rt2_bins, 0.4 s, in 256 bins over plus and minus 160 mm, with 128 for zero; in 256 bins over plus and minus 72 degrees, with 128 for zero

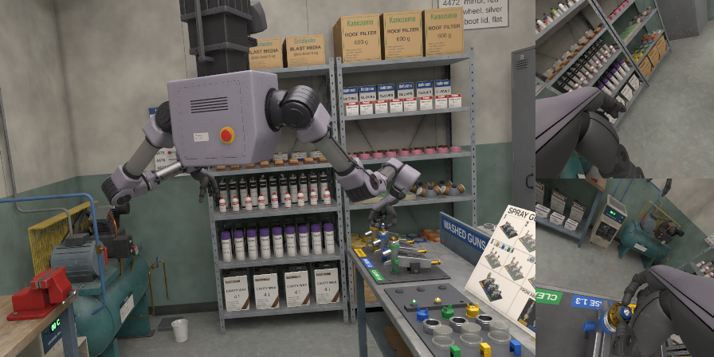R 529 -344 140, 2 -3 -100, 1 100 -3, 13, tips 16 27 109, 23 66 110, 5 44 74, -11 40 66, -27 38 59. L 401 362 283, 0 0 -100, -100 0 0, 96, tips 15 12 123, 26 -105 124, 5 -106 125, -16 -106 122, -40 -102 103. Base. Camera -1134 -683 583, 89 44 -13, 43 -90 -8

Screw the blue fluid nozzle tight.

0 128 129 128 128 128 159 221 128 128 128 128 128 128 128 128 128 128 128 128 128 128 128 128 128 128 128 128 128 0 128 128 128 128 128 128 128 128 128 128 128 128 128 128 128 128 128 128
